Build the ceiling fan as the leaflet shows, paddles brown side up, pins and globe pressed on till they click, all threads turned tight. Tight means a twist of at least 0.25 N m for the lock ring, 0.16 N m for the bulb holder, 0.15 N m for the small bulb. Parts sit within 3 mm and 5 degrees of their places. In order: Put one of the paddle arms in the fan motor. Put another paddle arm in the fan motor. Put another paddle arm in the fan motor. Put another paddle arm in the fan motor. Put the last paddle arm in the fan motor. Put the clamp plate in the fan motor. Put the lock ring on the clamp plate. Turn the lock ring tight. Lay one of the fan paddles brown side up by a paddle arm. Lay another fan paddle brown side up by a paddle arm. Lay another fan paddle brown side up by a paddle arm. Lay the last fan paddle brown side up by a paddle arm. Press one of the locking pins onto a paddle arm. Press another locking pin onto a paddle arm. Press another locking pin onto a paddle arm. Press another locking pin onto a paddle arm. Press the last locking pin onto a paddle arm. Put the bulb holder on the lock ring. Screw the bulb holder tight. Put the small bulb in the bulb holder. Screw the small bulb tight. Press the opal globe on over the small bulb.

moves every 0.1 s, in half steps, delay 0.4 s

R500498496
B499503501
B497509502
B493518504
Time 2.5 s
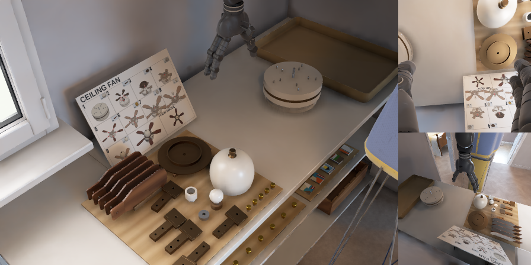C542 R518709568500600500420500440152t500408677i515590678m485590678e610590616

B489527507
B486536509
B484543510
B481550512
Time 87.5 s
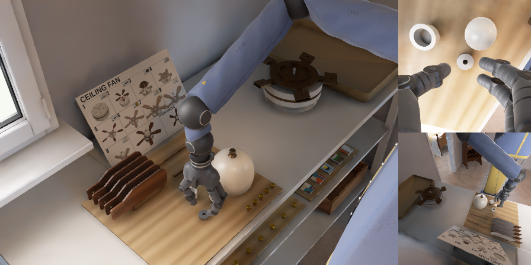C542 R492784483501600499589499455044t500466677i515532678m485532678e560645547

R500524498e496514496
R500516498
R500506498
R502500498
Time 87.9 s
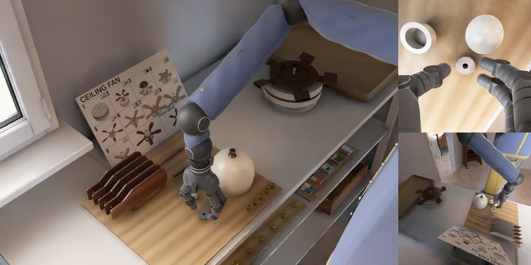C542 R492790483502600499590498456044t500466677i515532678m485532678e559649546

Rt500504500i500495500m500496500
Rt500505500m500495500
Ri500495500m500495500
Rt500505500i500495500m500495500
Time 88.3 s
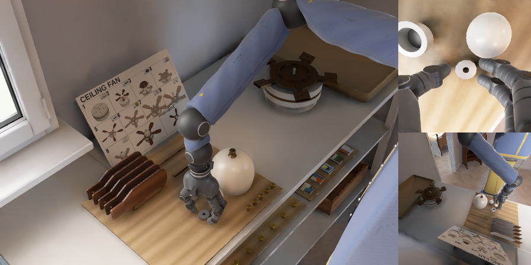C542 R492794483502600499590498456044t500466676i515532678m485532678e558651545

Rt500505500i500495500m500495500
Rt500505500i500495500m500495500
Rt500505500i500495500m500495500
Rt500501500i500499500m500495500
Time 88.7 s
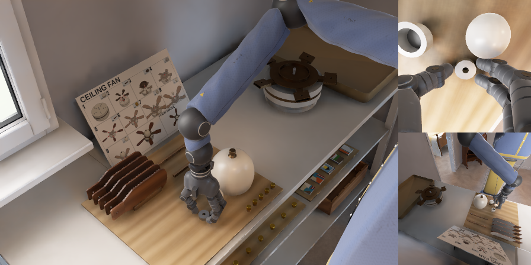C542 R492794483502600499590498456035t500470677i515527678m485528678e558651545

R500500498t500501500i500499500m500499500
Rt500504499i500497499m500498499
Rt500506498i500495498m500497498
hold
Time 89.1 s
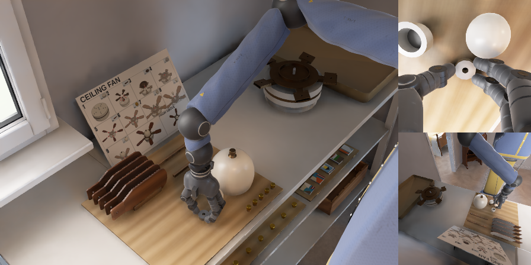C542 R492794483502600499590498456026t500474677i515523679m485523678e558651545

Rt500506498m500496499
hold
Ri500496499
R502494498
R502476498
R500452498
R502420500
R505394506500498500500
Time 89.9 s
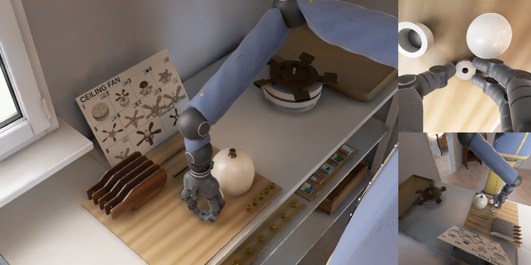C542 R492794483502600499590498456025t500475677i515522678m485522678e558651545

R511378515500496500500e532414521
R521378530500494498500e540410521
R528384548500490498500e559416529
R540398567500486498500e579424535
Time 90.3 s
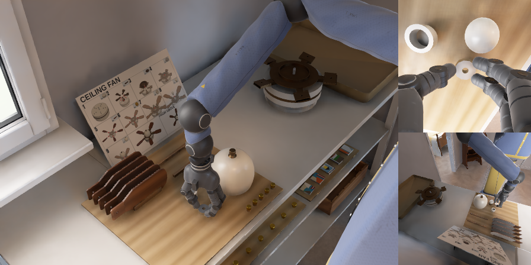C542 R492787483502600499590498455025t500475677i515522678m485522678e560645547

R550418584500482500500
R561442595500480498500
R561458603502478498500
R564478607502478498500e601478531
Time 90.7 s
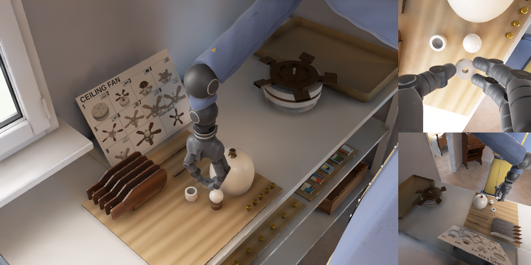C542 R497759490501600499592498460025t500475677i515522678m485522678e570626553

R566492609500478498500e601488527
R566500609500478500500e598498523
R566504609502476500500e594502520
R566504609502476500500e588502514
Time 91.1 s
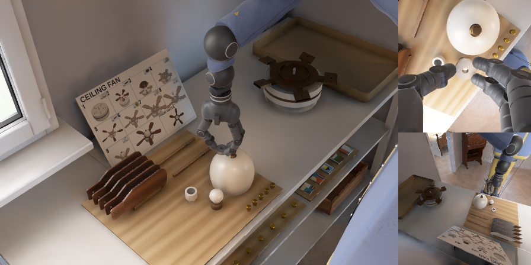C542 R509745511501600500597499474025t500475677i515522678m485522678e592615561

R566504609502478500500e585500511
R566504607502478500500
R566504609502478500500
R566504609502478500500e573508504
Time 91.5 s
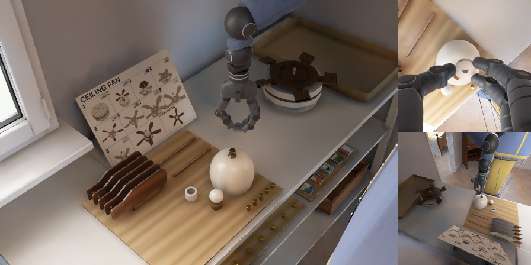C542 R523745536502600500600498491025t500475677i515522678m485522678e614613566

R566504607502478500500e562506501
R564502607502478500500e564528502
R568504608502478500500e562536503
R568504608502476500500
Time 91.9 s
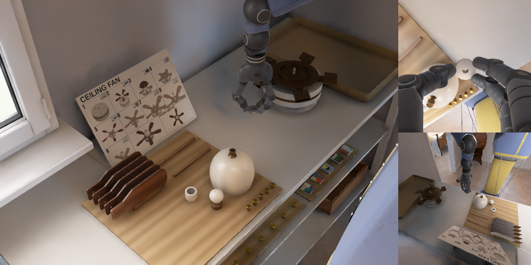C542 R538747561502600500600498509025t500475677i515522678m485522678e634614568

R566502609502476500500
R564502607502478500500
R566504607502478500500e526526500
R566504609502478498500e518526500
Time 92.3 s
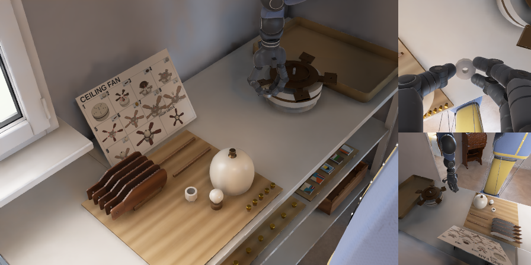C542 R553749585502600500597498525025t500475677i515522678m485522678e649617569

R568504608502478498500
R564502607504478500500
R554508594504480500500
R545516574502484500500
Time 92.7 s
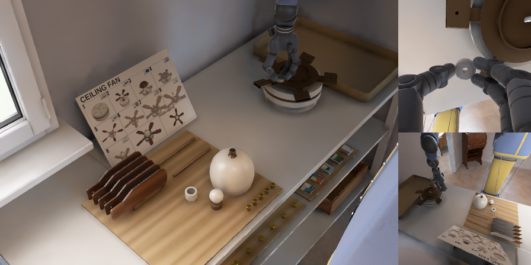C542 R565750607501600500592499540025t500475677i515522678m485522678e657620568

R526526542502490500500
R509530515
R500518502
hold
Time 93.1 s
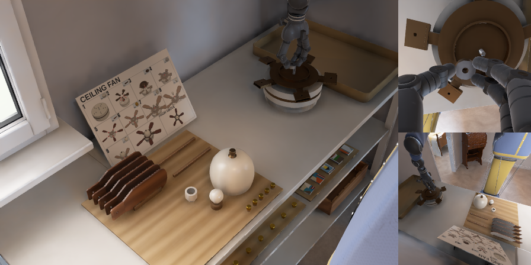C542 R581752634502600500583498556025t500475676i515522678m485522678e658623568

R500494496
hold
hold
hold
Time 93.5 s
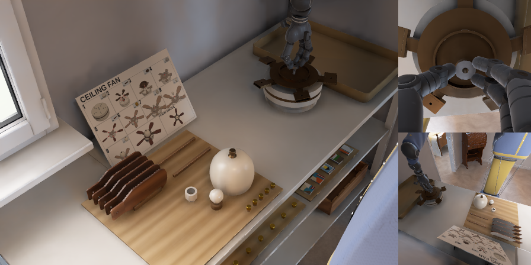C542 R585759640502600501580498560025t500475676i515522678m485522678e656627569

R498496496
hold
hold
R500494496
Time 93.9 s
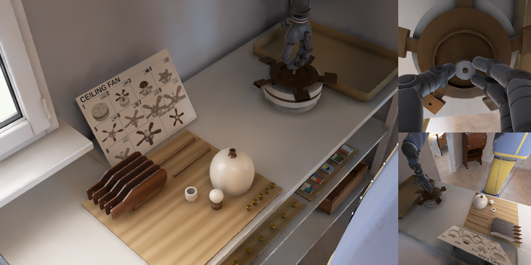C542 R585758640502600501580498560025t500475676i515522678m485522678e656627569

hold
R500494496500498500500
R502498496
R504500496502500498500
R504502498
R502502498
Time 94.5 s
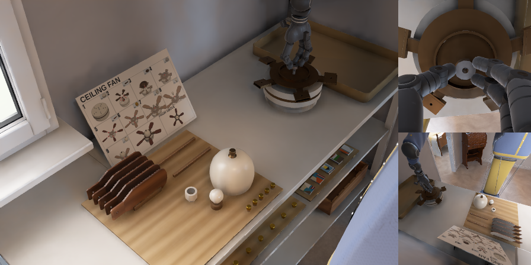C542 R584758640502600501580498560025t500475676i515522678m485522678e656626569

R500504496
R500504496
Ri500497499m500495498
hold
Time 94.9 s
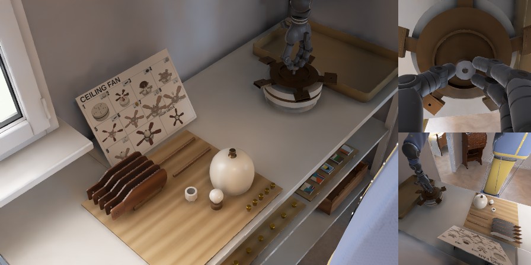C542 R585759640503600502580497560025t500475676i515522678m485522678e656627569

R500496496
hold
hold
R500504498
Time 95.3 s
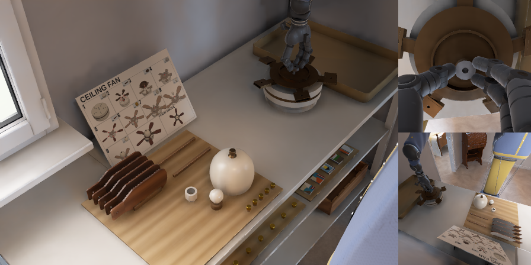C542 R585761640503600502580497560025t500475676i515522678m485522678e655627569

R502512498
R502512496502502500500
R500510496
R500508496
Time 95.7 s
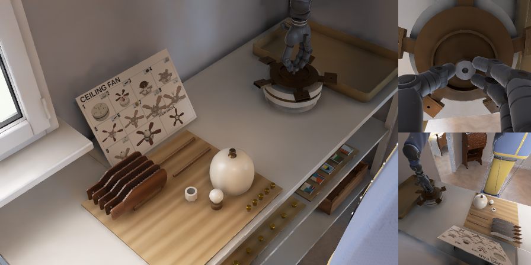C542 R585761640503600502580497560025t500475677i515522678m485522678e655628569

R500504496
hold
hold
R500500498500528500500t500508498i500495499m500493498
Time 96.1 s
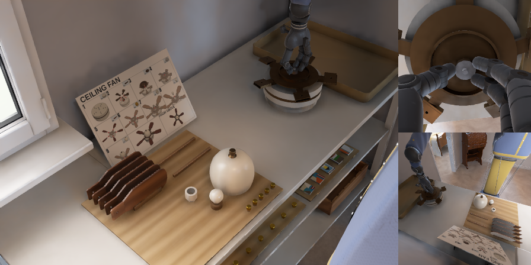C542 R585764640503600502580496560025t500475677i515522678m485522678e655629569

R500500498500560500500t500509497i500494499
R500498498500584498500m500492498
R500498498500598498500
R500500498500602500500
R502498498500602500500
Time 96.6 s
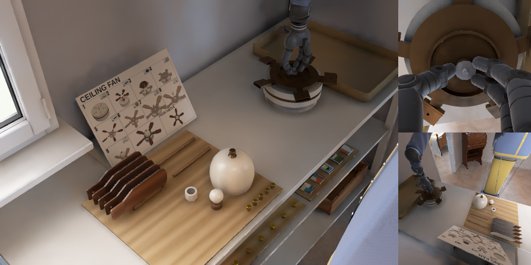C542 R585765640503600502585496553024t500475676i515522678m485522678e654630569

R502498498500604500500
R500500498500602500500
R500498498500600500500e492522499
R500498498500600500500
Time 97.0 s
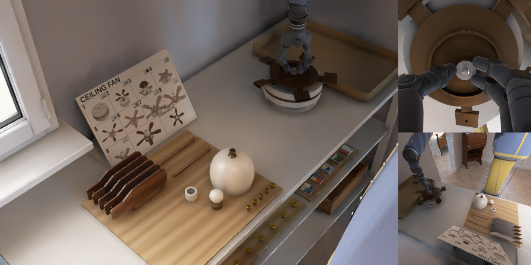C542 R585765640504600500600496496024t500476676i515522678m485522678e654636570

R500498498500600500500
R500498496500598500500
R500498496500598500500
R500498496500600500500
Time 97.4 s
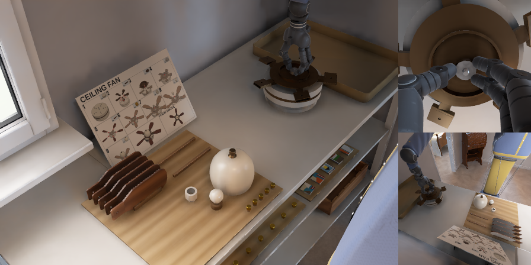C542 R585765641503600497562496421024t500476676i515522678m485522678e655641570

R500498496500596500500e504518498
R500498496500594500500
R498498496500594500500
R498498496502594500500
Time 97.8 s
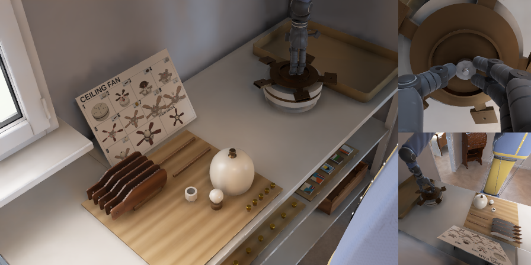C542 R585765641501600496501496400024t500476676i515522678m485522678e657645569

R498498496502594500500
R498498496500592502500
R498498498500592502500e506514497
R498498498500594500500
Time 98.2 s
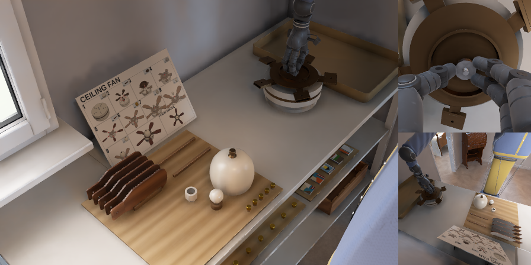C542 R586765640498600497427496432024t500476676i515522678m485521678e661648568

R498496496500594500500
R498498498500594500500
R498498498500594500500
R498496498502594500500e492514501
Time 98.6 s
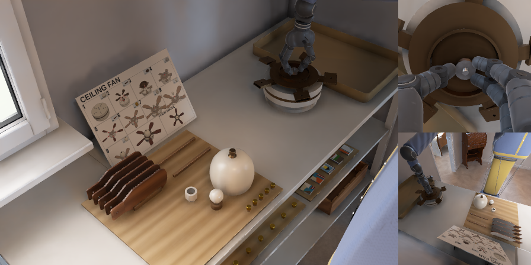C542 R586765640496600499400496495024t500475676i515521678m485521678e665652567

R498496498502594500500
R498498498500594500500
R498498498500594500500
R498496498500594500500e484510501
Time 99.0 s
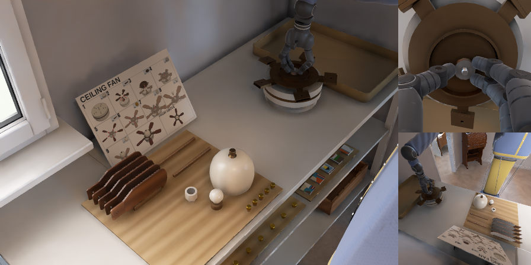C542 R586765640497600502421497562024t500475676i515521678m485520678e666655567

R498498498500590500500t500507498i500496499m500496499
R498498498502574500500t500502500i500499500m500499500
R498496498502556500500t500499500i500501500m500501500
R498498498500530500500t500498500i500502500m500502500
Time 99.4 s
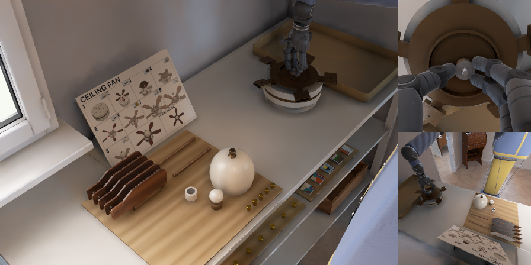C542 R585765640499600503481497598024t500474676i515521678m485520678e665658567

Rt500497500i500504500m500503500
Rt500497500i500504500m500504500
hold
Ri500503500m500503500
